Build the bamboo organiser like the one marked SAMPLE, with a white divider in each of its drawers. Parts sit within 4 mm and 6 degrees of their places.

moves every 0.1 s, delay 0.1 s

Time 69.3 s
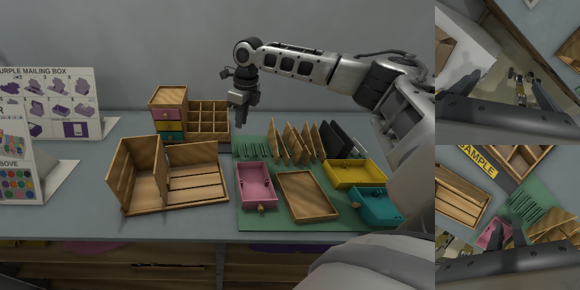C542 R523583368500600501567500575019e580531320 L380548260500600500586500550110e376521193 E470541

R563503513499533499500
R562509513500533499500
R560514513500532500500
R553519511500528500500
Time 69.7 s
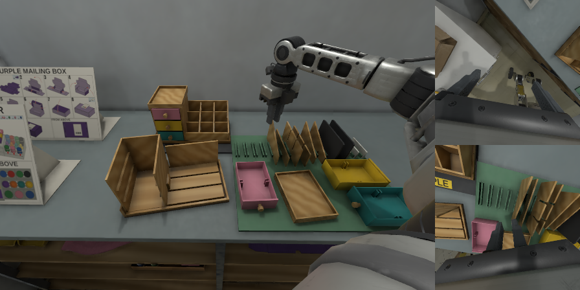C542 R551585374500600500595500532019e591533313 L380548260500600500586500550110e376521194 E470541

R544522510500523500500
R531520507501515499500
R519515504501509499500
R509508502500504500500
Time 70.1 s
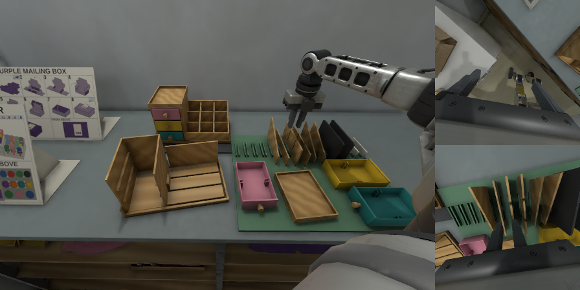C542 R567593378500600500600500504019e594534311 L380548260500600500586500550110e375521193 E470541

hold
hold
hold
hold
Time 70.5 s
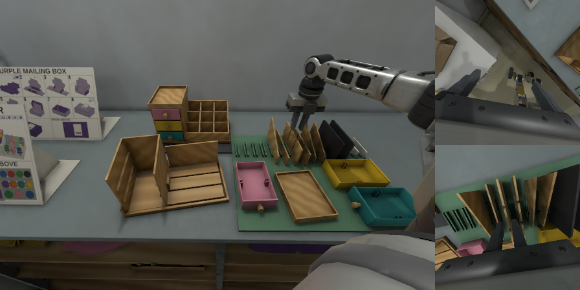C542 R570595378500600500600500500019e594535311 L380548260500600500586500550110e376521194 E470541

hold
hold
R499500500
hold
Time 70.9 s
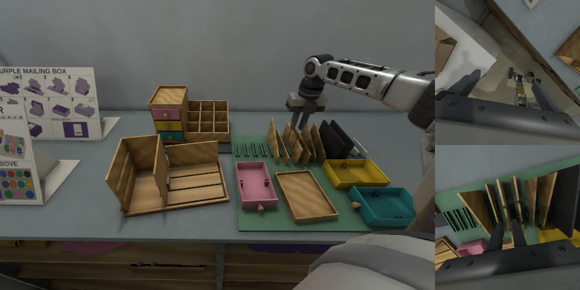C542 R570595378500600500600500500019e594535311 L380548260500600500586500550110e376521193 E470541

hold
hold
hold
hold
